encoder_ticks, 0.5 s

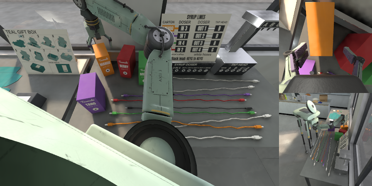R joints -12 105 -80 72 95 -96 38, 642 481 206, 13 13 -98, 73 -68 1, 105. Torso joints 612. Base. Head 24 57. Camera 220 29 549, 50 22 -84, 41 -91 0
1914,3248,1141,2868,3130,952,2485,105,612,0,0,2048,2321,2695

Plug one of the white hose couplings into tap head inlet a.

2116,3258,1233,3195,3208,932,2631,105,613,0,0,2048,2323,2694
